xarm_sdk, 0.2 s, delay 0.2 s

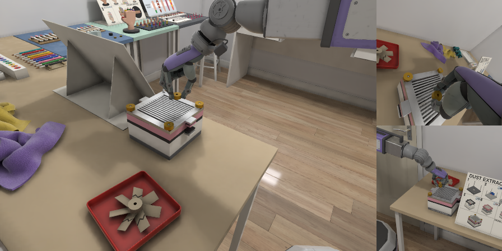R 700 41 915, -1 1 -100, 87 50 0, 17, tips 14 30 122, 24 61 123, 7 63 123, -8 28 64, -17 31 57. Base. Camera 391 517 1216, 40 -71 -58, -85 -52 5
arm.set_servo_cartesian([700.5, 41.3, 915.5, -179.8, -0.4, 120.0])
arm.set_gripper_position(156)
arm.move_thumb(14.4, 30.2, 121.6)
arm.move_index(23.7, 61.4, 122.6)
arm.move_middle(6.7, 63.1, 122.8)
arm.move_ring(-7.6, 28.4, 64.1)
arm.move_little(-17.1, 30.5, 56.8)
base.move(0.0, 0.0, 0.0)

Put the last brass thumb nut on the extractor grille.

arm.set_servo_cartesian([772.4, -8.2, 919.7, -179.9, 0.1, 97.5])
arm.set_gripper_position(19)
arm.move_thumb(18.4, 51.2, 113.6)
arm.move_index(22.0, 52.1, 120.4)
arm.move_middle(6.0, 52.4, 118.6)
arm.move_ring(-7.8, 28.5, 62.6)
arm.move_little(-16.5, 30.6, 57.8)
